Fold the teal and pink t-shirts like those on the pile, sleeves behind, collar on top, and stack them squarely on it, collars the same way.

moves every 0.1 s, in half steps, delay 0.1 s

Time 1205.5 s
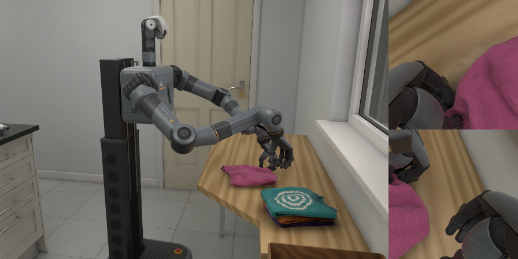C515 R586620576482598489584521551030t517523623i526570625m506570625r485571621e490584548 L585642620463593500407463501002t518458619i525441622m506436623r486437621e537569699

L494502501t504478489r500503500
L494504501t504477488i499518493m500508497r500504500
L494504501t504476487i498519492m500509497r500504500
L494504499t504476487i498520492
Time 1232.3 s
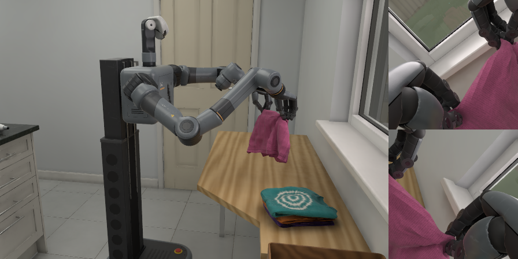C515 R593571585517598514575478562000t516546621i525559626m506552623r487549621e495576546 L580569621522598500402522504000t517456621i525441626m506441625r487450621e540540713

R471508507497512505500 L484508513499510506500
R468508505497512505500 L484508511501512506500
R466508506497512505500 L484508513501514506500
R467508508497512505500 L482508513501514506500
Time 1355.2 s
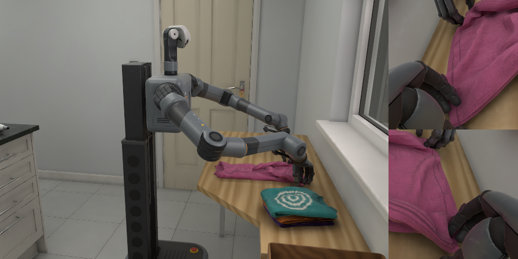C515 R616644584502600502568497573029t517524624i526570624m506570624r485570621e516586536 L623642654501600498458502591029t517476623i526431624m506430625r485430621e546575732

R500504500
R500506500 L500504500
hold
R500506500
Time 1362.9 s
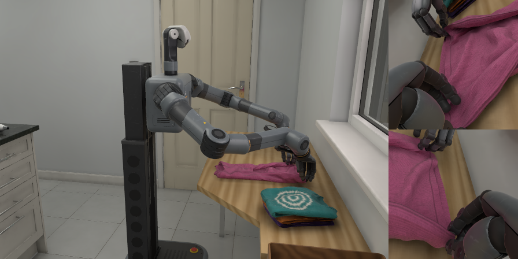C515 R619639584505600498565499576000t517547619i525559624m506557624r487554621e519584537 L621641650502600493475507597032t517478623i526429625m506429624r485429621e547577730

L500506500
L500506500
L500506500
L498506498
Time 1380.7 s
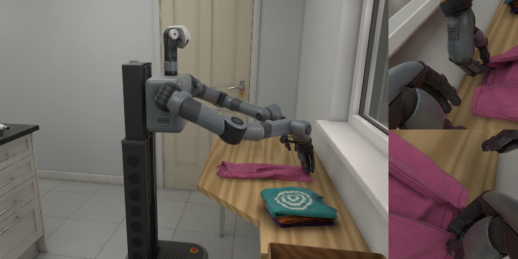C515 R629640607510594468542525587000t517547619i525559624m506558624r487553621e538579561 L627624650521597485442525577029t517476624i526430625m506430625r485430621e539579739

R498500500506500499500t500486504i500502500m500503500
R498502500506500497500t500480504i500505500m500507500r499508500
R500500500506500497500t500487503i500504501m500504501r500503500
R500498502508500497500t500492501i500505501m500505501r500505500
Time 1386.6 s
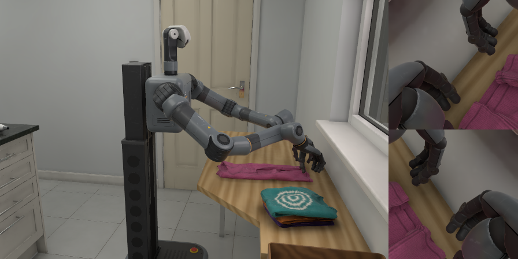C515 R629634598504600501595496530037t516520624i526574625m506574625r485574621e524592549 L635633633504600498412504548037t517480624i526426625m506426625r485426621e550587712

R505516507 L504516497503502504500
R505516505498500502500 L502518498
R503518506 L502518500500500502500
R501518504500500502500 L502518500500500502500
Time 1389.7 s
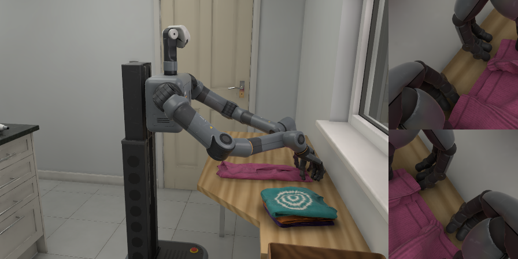C515 R631644600500600500595500531037t517520623i526574625m506573625r485573621e526593555 L637642633500600500413500550037t517480624i526426625m506426625r485427621e551589707

R496506499t501506499i500496499m500498499r500495500 L498506502t501493499i500504499m500503499r500505500
R498506498t502517497i499491498m500495499 L498506502t502483496i499509498m500505498
R498506498t500503501i500498500m500497500r500498500 L498506502t500497500i500503500m500503500r500502500
R498506498t500501501i500498501m500496501r500498500 L498506502t501489497i500506499m500504499r500503500
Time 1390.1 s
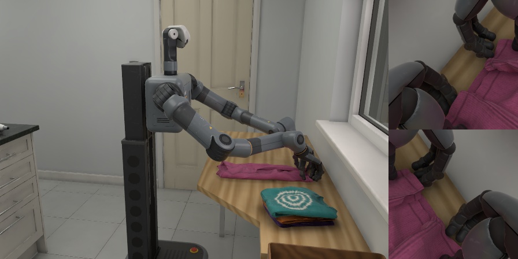C515 R630645600500600500595500531022t517529622i525566623m506569624r486567621e526593554 L636643633500600500413500550020t517470622i525434623m506431623r486433621e550589708

R498506498t500498501i500501501m500500501r500497500 L498504502t502479493i499512497m500508499r500504500
R495508497t501515495i499490497m500495498r500495500 L496506503t504468486i498520493m500512496r500504500
Rt503530488i499482494m500490496 L496504503m500511497r500504500
R495506497t504534484i498480492m500489495r500497500 Lt503480489i499516494m500509497r500505500
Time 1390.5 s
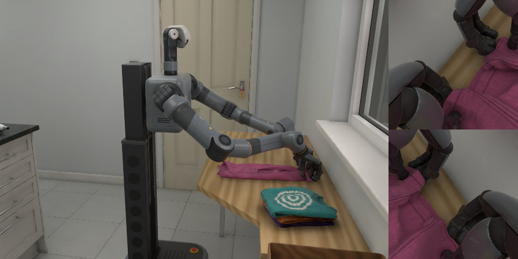C515 R629645599500600500595500531011t517536621i525562623m506566624r486564621e525594554 L635643634500600500413501550000t518455618i525441622m506440622r486436621e550589709

Rt504524488i499485494m500491497r500497500 L498504502500500502500t503480490i499517494r500505500
R496504499t504522488i499484494m500491497r500497500 L496506503i498518493m500506498r500505500
Rr500497500 L496506503t504479489i498519493m500507499r500504500
R496506499t504523488i499482493m500490497r500497500 L496508503t504478488i498521492m500508498r500503500
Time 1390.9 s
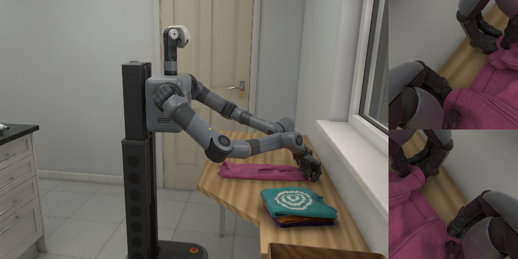C515 R629645599501600500595499531000t518544619i525559623m506562623r486560621e524594553 L635643634500600499413500550000t517454618i525440623m506443622r486442621e549589710

R496508499m500490497 L496508503r500503500
R496508499t504524487i498481492m500489496r500498500 L494508503t504476487i498522491m500508497r500503500
R496508499t504525487i498480492r500498500
R495508497t504525486m500488495r500498500 L496508503i498523490m500509496
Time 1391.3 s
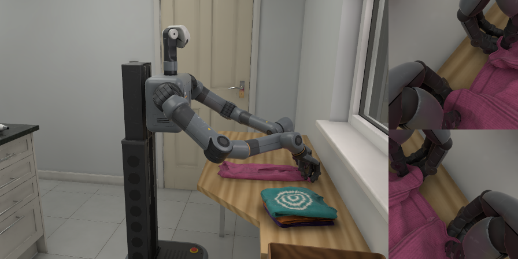C515 R628645599501600501595499531000t518545619i525559623m506561624r486558621e524595553 L634643634500600499413501550000t517454619i525441624m506445623r487446621e549590710

Lt505475486r500502500
Rt504526485i498479491r500499500
Rr500499500 Li498524490m500509496
Rm500488495 L500508502
Lt505474485
L500508502i498524489m500510496r500501500
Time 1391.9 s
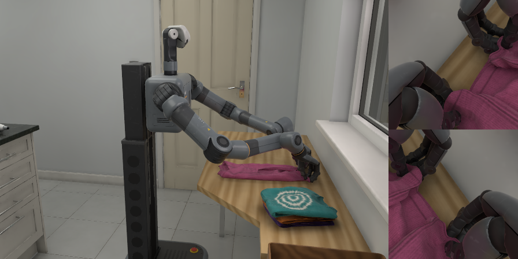C515 R628645599501600501595499531000t517545620i525559624m506561624r487555621e523595552 L634643634500600499413501550000t517454620i525441625m506446624r487448621e549590711

Ri498479491r500499500
Lt505473485i498525489m500510495
Lm500510495r500501500
Rm500487495 Lt505473484
R500508498 L500508502t505472484i498526488m500511495r500501500
R498504498t505527485i498479491 L498502502r500501500
R498496498i498478491 L498496502502500500500
R498488498r500499500 L498488502m500511494r500501500
R496480499t505528484i498478490m500487494 L498480500t506471483
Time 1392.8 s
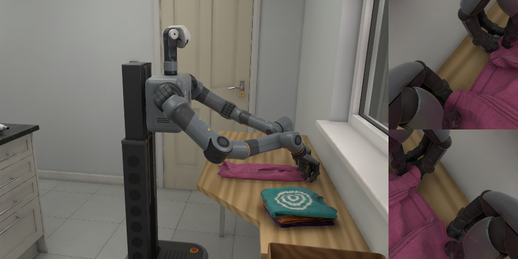C515 R627645599500600500595499531000t517544620i525559624m506560625r487554621e523595552 L633642635500600500413500550000t517454620i525441625m506446624r487450621e549590711

R494476499t505529484i498477490m500487494 L496474501500500498500i498526488
R494474501r500499500 L494472501
R494470501500498498500 L492474501500500498500r500501500
R494470501i498477489m500486494r500499500 L492474501t506471483m500511494
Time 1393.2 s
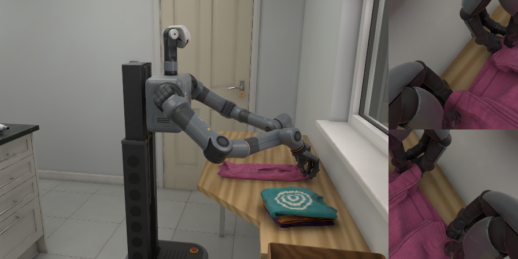C515 R626640599500600500595500531000t517544620i525558625m506560625r487553621e523594550 L632637635501600500413501550000t516453620i525441625m506446624r487451621e549589713

R492472499500500498500t505530483 L492472501498500498500
R490472502502500498500 L490472500497500496500
R488474502501500496500i498476489r500499500 L490474502497500496500
R490476500501500496500 L490476502497500496500i498527487
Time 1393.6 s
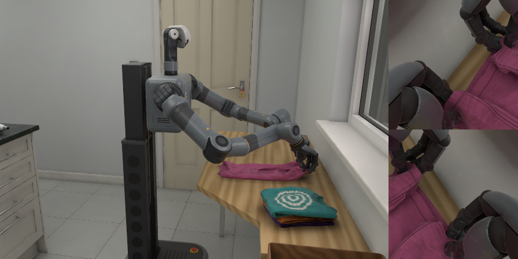C515 R625634599502600501595498531000t517544621i525559625m506560625r487553621e522593548 L631631635503600499413504550000t516453620i525441626m506446624r487451621e548588716

R490480500501500496500 L490480500497500496500
R490482502501500496500 L490482500
R492486501501500496500 L492486501500500498500
R494490499 L494488501498500498500
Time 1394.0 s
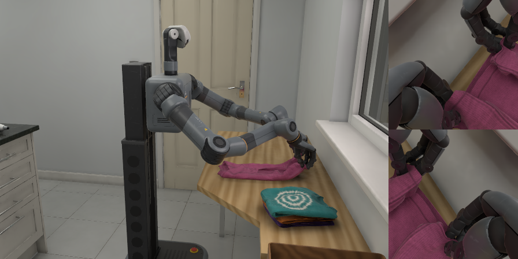C515 R623629599506600502595494531000t517544621i525559625m506560625r487552621e520593545 L629627635506600497413506549000t516453620i525441626m506446624r487451621e547588719

R496494501 L498494500498500498500
hold
hold
hold
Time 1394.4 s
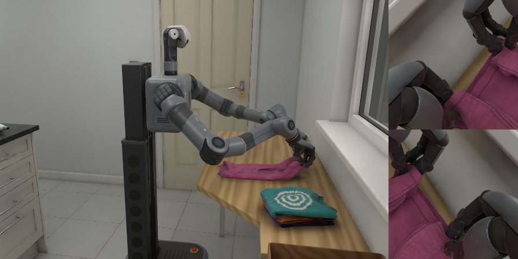C515 R622627599507600502595493531000t517544621i525559625m506560625r487552621e519593544 L628625635507600496413508549000t516453620i525441626m506446624r487451621e547588720

L498500500
hold
R496494501502500498500 L496494501
R492484499 L492484501500500498500
R488476500501500496500 L486478502499500496500
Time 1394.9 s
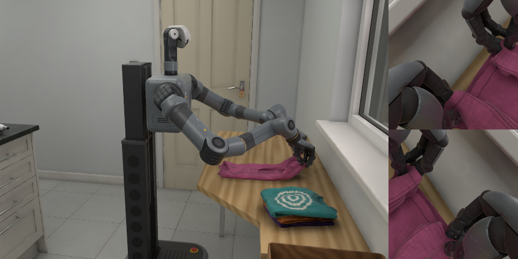C515 R622627599507600502595492531000t517544621i525559625m506560625r487552621e519593544 L628625635507600496413508549000t516453620i525441626m506446624r487451621e547588720

R484474501501500496500 L484474503
R482474501501500496500 L483472505497500496500
R480474503501500496500 L482472503
R478472504501502496500 L480474503497502496500
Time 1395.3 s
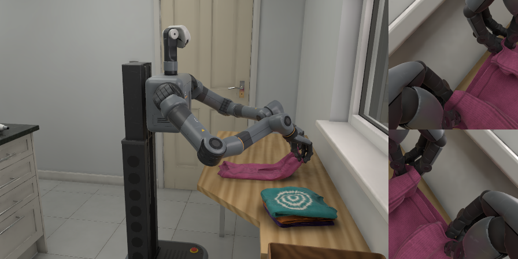C515 R619622599511599503594489531000t517544621i525559625m506560625r487552621e516593542 L624619636510599495414511549000t516453620i525441626m506446624r487451621e546587723

R478472502501502496500 L478472504497502496500e496490521
R478474502501500496500 L477474506497500496500
R476476502501500496500 L479474506497500496500
R476476502501500496500 L478476504497500496500
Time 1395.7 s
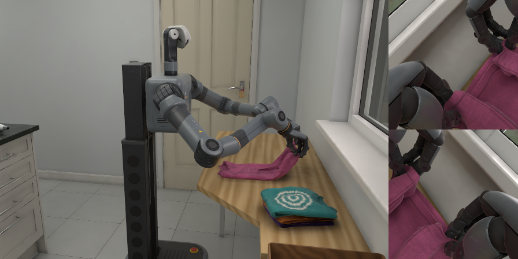C515 R614616600514599504594485530000t517544621i525559625m506560625r487552621e513594539 L620614636513599493414515550000t516453620i525441626m506446624r487451621e544586727

R478478504501500496500 L476478504497500496500
R478482504501500496500e485496486 L476482504497500496500
R480484501502500498500 L480484503
R486490502502498498500 L488488502500500498500
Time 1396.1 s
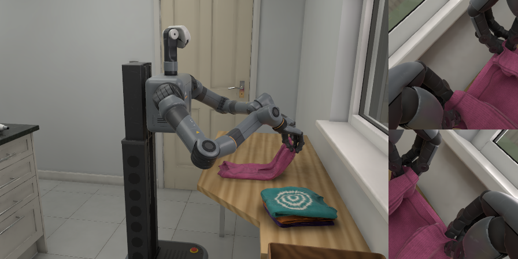C515 R609611600518598505594481530000t517544621i525559625m506560625r487552621e510594536 L615609637516598491415518549000t516453620i525441626m506446624r487451621e542586730

R494496501 L494496501
R500500500500500500500
hold
R500500500
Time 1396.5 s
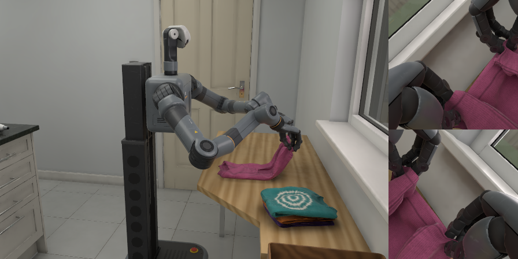C515 R607610601519598506593480530000t517544621i525559625m506560625r487552621e509594535 L613608637517598491415519549000t516453620i525441626m506446624r487451621e541586731

hold
hold
B494500500
B482500500
B468500500
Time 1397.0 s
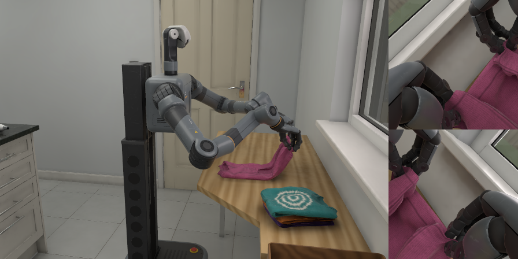C515 R607610601518598506593481530000t517544621i525559625m506560625r487552621e508594536 L613608637516598491415519549000t516453620i525441626m506446624r487451621e540586731

L490492502 B456500500
B447500500
B442500500
B441500500
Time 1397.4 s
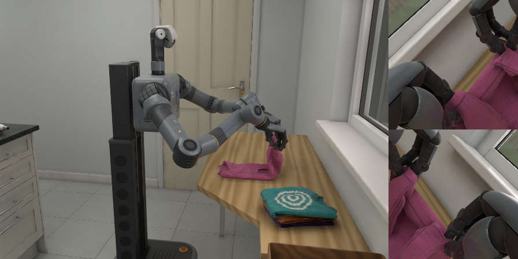C515 R589610603518598506593481530000t517544621i525559625m506560625r487552621e490594538 L595608640516598491415519549000t516453620i525441626m506446624r487451621e523586734

B445500500
B453500500
B464500500
B477500500
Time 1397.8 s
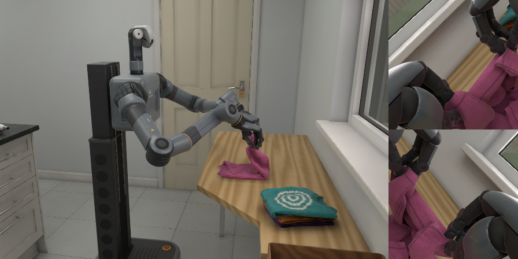C515 R564609607519598506593480530000t517544621i525559625m506560625r487552621e467594542 L570607644517598491415519549000t516453620i525441626m506446624r487451621e499586737

hold
hold
B500500500
hold
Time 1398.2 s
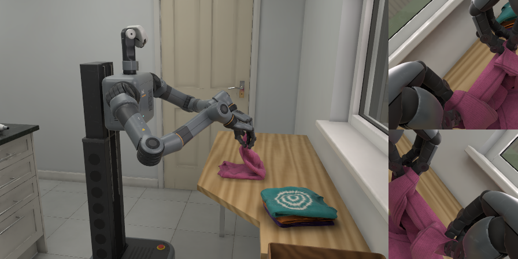C515 R559610608519598506593480530000t517544621i525559625m506560625r487552621e461594542 L565607644517598491415519549000t516453620i525441626m506446624r487451621e493586738

hold
hold
hold
hold
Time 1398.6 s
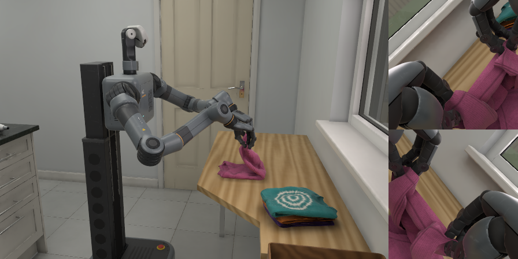C515 R559609608519598506593480530000t517544621i525559625m506560625r487552621e461594542 L565607644517598491415519549000t516453620i525441626m506446624r487451621e493586738

hold
hold
hold
hold
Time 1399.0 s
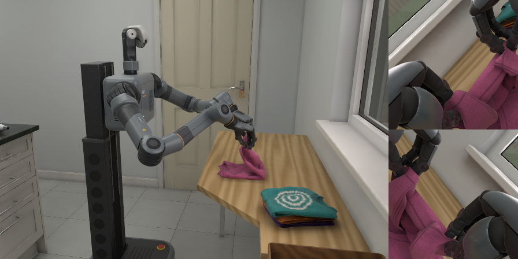C515 R559610608518598506593480530000t517544621i525559625m506560625r487552621e461594542 L565608644517598491415519549000t516453620i525441626m506446624r487451621e493586738

hold
hold
R492502501500500498500 L492502501500500498500
R484506501501500496500 L484506503497500496500
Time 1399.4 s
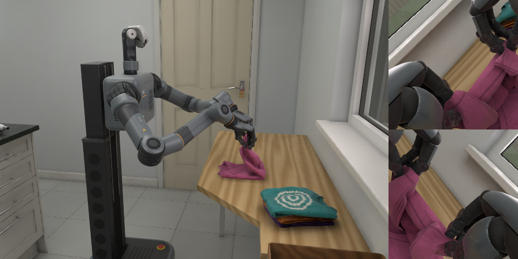C515 R559610608518598506593481530000t517544621i525559625m506560625r487552621e461594542 L565608644517598491415519549000t516453620i525441626m506446624r487451621e493586738

R478510502501502496500 L480510503497500496500
R476512502501502496500 L478512504497502496500
R474516502501500496500 L474516504497502494500
R470520503503500493500 L472518505495500495500
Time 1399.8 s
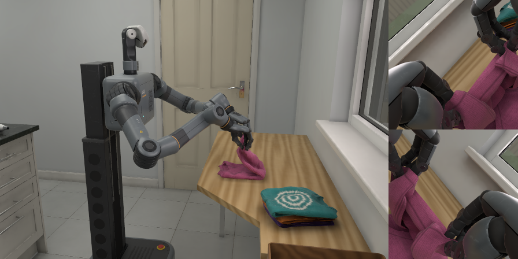C515 R555612608522597507593477529000t517544621i525559625m506560625r487552621e456596541 L561610645519598489416522550000t516453620i525441626m506446624r487451621e489588740

R468520505503502493500 L470520503495500495500
R468522503501502494500 L468522503495502493500
R470526503501502494500 L470526505495502493500
R470528503503502493500 L472528505497502494500
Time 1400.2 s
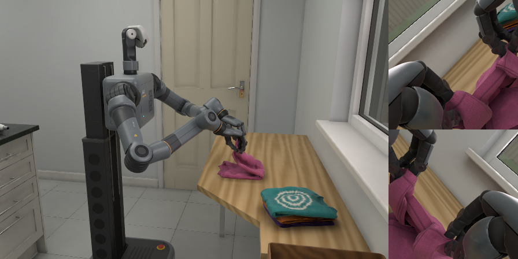C515 R549616609526596508592472528000t517544621i525559625m506560625r487552621e448600541 L555614645524596486418528549000t516453620i525441626m506446624r487451621e483592744

R472530505503500493500 L472528505497500494500
R474530504503500491500 L474528504495500495500
R476530502501502492500 L476528504495502495500
R478528502501502494500 L478528504497502494500
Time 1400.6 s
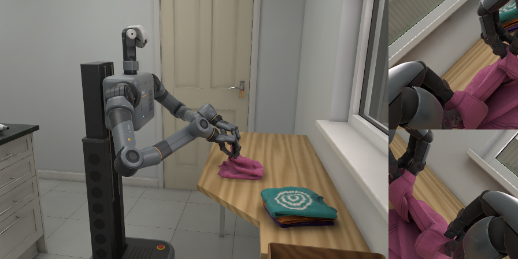C515 R543622609532594510590467527000t517544621i525559625m506560625r487552621e438604541 L549620646528594483419533549000t516453620i525441626m506446624r487451621e475596746

R482526503501500496500 L482526503497500494500
R484526503501500496500 L487524504497500494500e477510506
R488522500 L488520502
R490516500502500498500 L490516502498500498500
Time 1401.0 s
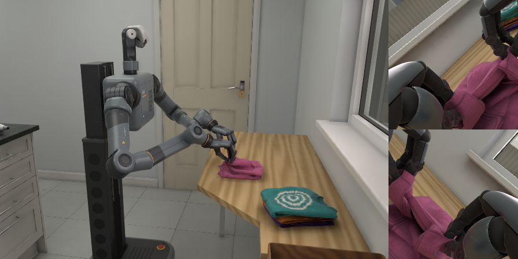C515 R539628610536593510589463526000t517545621i525559625m506560625r487552621e430608543 L545626647532593480421538549000t516453620i525441626m506446624r487451621e469600748

R494508501502500498500 L496508501
Rm500485493
L500500500
hold
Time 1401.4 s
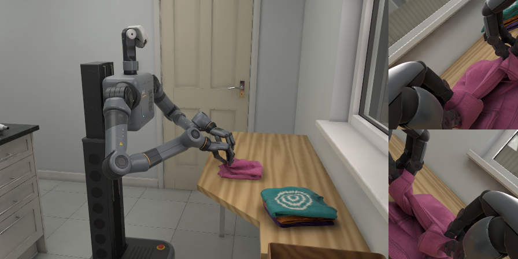C515 R537630610537592511589461526000t517544621i525559625m506560625r487552621e428609544 L544628647533592479422539549000t516453620i525441626m506446624r487451621e466601748

R500500500
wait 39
R496506501500500498500 L496506501500500498500
R492512501501500496500 L490512502497502496500
R488514500501500494500 L486514500497502494500
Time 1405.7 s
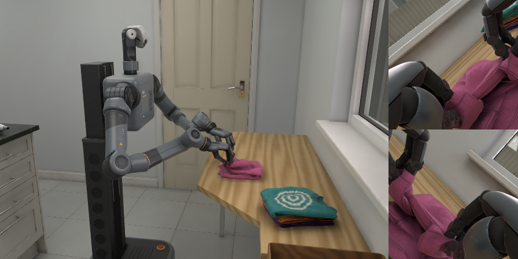C515 R537631610538592511588461526000t517544621i525559625m506560625r487552621e427609544 L544629647533592479422539549000t516453620i525441626m506446624r487451621e466601748

R488512500 L488512502
R490512502501502496500 L490512502497500496500
R492514501 L490512500
R492512499 L490512500
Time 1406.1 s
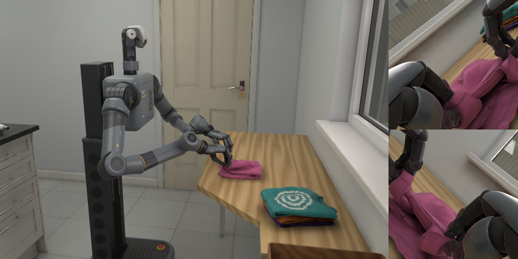C515 R535634610541590511587457525000t517544621i525559625m506560625r487552621e422611546 L542632647536591477424542549000t516453620i525441626m506446624r487451621e461603748

R492508499500500498500 L492508501500500498500
R494506501 L492506501
R494506501 L494506501
hold
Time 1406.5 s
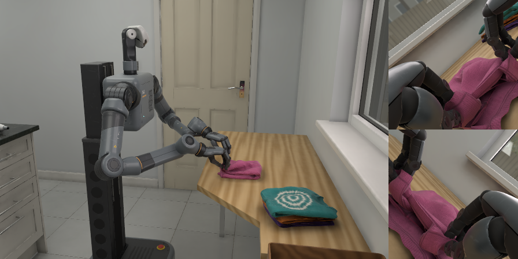C515 R533636610542590511587456524000t517544621i525559625m506560625r487552621e419612547 L540634647537590477424544548000t516453620i525441626m506446624r487451621e458605748

hold
L498500500
hold
hold
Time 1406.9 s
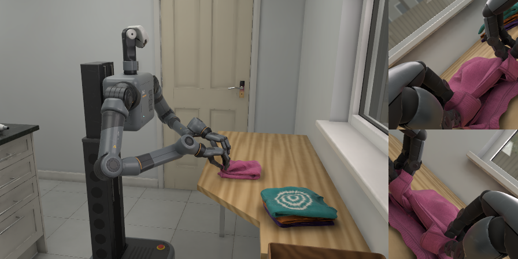C515 R533636610542590511587456524000t517544621i525559625m506560625r487552621e419612548 L539634647537590477424544548000t516453620i525441626m506446624r487451621e458605748

hold
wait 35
R496498501 L498498500498498500500
R494496501m500486493 L496496501t506472483
R496498501500500502500t503521490i498481492m500489495r500502500 L494496499500498502500t504481490i498520491m500507496r500497500
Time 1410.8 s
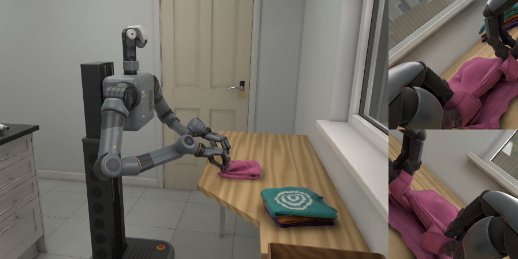C515 R532636610542590512587456524000t517544621i525559625m506560625r487552621e418612548 L539634647537590477424544547000t516453620i525441626m506446624r487451621e457605748

R498500500499500504500t501504499i499492497m500495498r500505500 L496498501503498504500t502497499i499510496m500501499r499494500
R498500500499500506500t500487502i500504499m500504499r499508499 L498500500505498505500t501515503i500497499m500491500r499484501
R498500498499502506500t500489503i500501500m500500499r499506500 L498502500505498507500t500512503i500501499m500496500r499493500
R496500499497502509500t499483503i501507500m500506500r499510500e512492490 L496500501503500508500t500519503i500495499m500490500r499491500
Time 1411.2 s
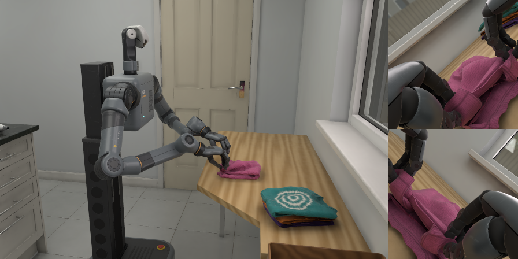C515 R532636610539591511588459525004t517539622i525559624m506560625r486557620e419611547 L538634647535592479422540547000t517458621i525441625m506443624r486442622e458605748

R494498501497502509500t499492501i500503500m500502500r500505501 L494500501503500508500t500508502i500497500m500497501r500498499
R492498501497502509500t500492500i501507500m500507500r499508500 L492498499505498507500t500509500i501492500m500492500r499493500
R488500502498500511500t500500499i500501500m500501500r500501500 L490498500506498509500t500502500i500497500m500498500r500497500
R484500503498500513500t500495500i501506500m500506500r499506500 L486498502506498509500t500506500i501493500m500493500r499493500
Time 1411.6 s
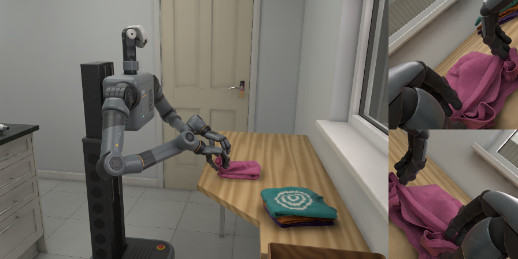C515 R530636610533594509591466524022t517527624i525565625m506565625r486565621e422610545 L536634648529594482419534548019t517472624i525436624m506436624r486436621e461604748

R484498503498502513500t500498500i500502500m500502500r500502500 L482500503508500511500t500502500i500498500m500498500r500498500
R482498503496502511500t500495500i500505500m500505500r500505500 L482500503508500511500t500505500i500495500m500495500r500495500
R482500503496500511500 L482498503506500511500
R484500503498500513500t500498500 L482498503506500509500
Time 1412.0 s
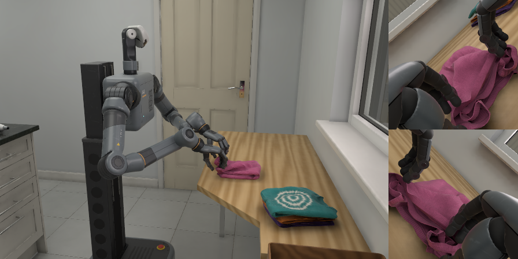C515 R526636611525597506594474524029t517524623i526569625m506570625r485569621e424609544 L532634648522597487416525548028t517476624i526431624m506431624r485431621e463602748

R486498502498502511500 L484498503506500509500
R486492502497502509500 L486494502506500509500
R486490500497502509500 L489490504505500507500
R488486500497502509500 L490486504505500505500
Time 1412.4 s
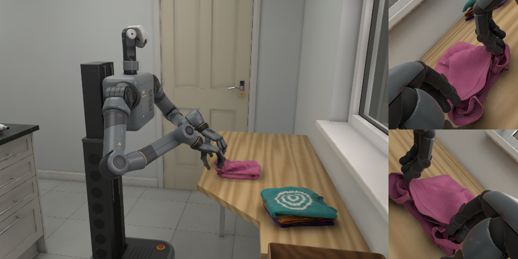C515 R522635611518598504596482523032t517523623i526571625m506571625r485571621e425608543 L529633649515598491415517549031t517477623i526429624m506429624r485429621e465601748

R490484502499502508500 L492482501503500506500
R496482501499502508500 L496482501503500508500
R500482500499502506500e521492494 L498484500503500508500e522488498
R502484498499502506500 L500484500503500506500
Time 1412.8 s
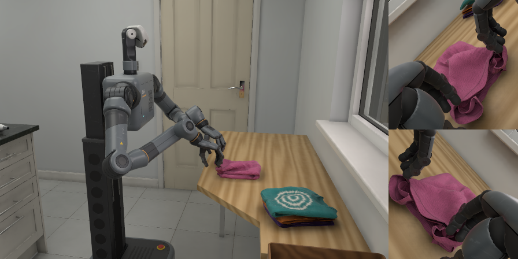C515 R521631611512599503597488522032t517523623i526571625m506571625r485571621e428608543 L527630650510599494414512549031t517477623i526429624m506429624r485429621e468600748

R502484498499502506500 L502484500503502506500
R504482499499502506500 L504482499505502505500
R506480499499502506500 L506482499505502503500
R508482497499502504500 L508482499503502504500
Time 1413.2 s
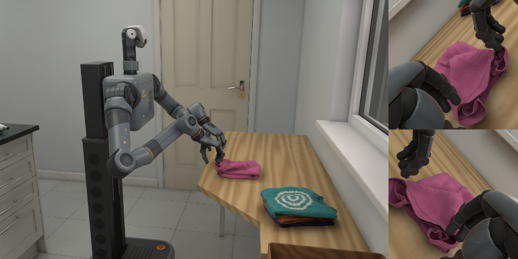C515 R521628611507600502598493521032t517523623i526571625m506571625r485571621e433607543 L528626650506600496414507550031t517477623i526429624m506429624r485429621e472597748

R508482497499502504500 L510482498503502506500
R510480498499502504500 L510480498
R512478498499504504500i500499500m500499500 L512480498503502504500t500499500i500499500
R514480498499504504500 L514480498503504504500i500501500
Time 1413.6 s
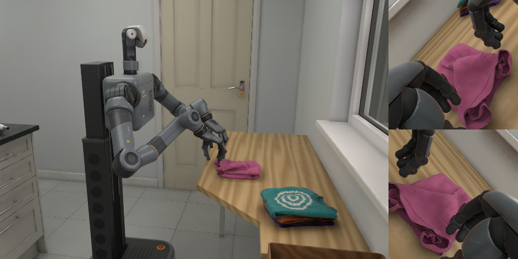C515 R523624610504600501598496519032t517523623i526571625m506571625r485571621e437606543 L530622649503600498414504552031t517477623i526429624m506429624r485429621e476596746

R515480495499504504500t500501500r500499500 L514480498501504504500i500499500
R515480495 L516480497501504504500i500501500m500501500
R515482495501502504500 L515482495
R510488498 L510488496
